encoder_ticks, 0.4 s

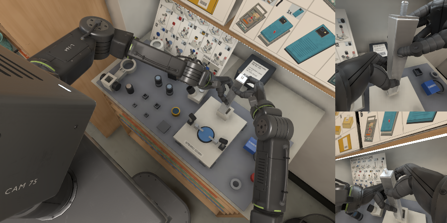R joints 25 25 -31 101 53 -45 50, 552 -22 242, -1 85 -53, 100 1 0, 23, tips 13 27 104, 19 63 105, 5 62 105, -8 34 48, -18 34 43. L joints 65 31 -96 91 35 -33 106, 551 -15 152, -7 -65 -76, -99 -5 13, 22, tips 12 -18 105, 17 -52 105, 5 -52 105, -8 -36 47, -18 -35 43. Torso joints 848. Base. Camera 144 -141 883, 28 32 -91, 68 -73 -5
2328,2337,1690,3198,2656,1534,2617,23,13,27,104,19,63,105,5,62,105,-8,34,48,-18,34,43,2791,2396,957,3086,2447,1678,3252,22,12,-18,105,17,-52,105,5,-52,105,-8,-36,47,-18,-35,43,848,0,0,2048

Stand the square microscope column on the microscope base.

2296,2329,1699,3243,2563,1544,2657,9,15,45,97,19,56,104,5,53,102,-9,35,48,-18,34,43,2777,2406,967,3088,2411,1717,3242,7,18,-55,89,17,-35,98,4,-36,97,-8,-36,46,-18,-35,43,848,0,0,2048
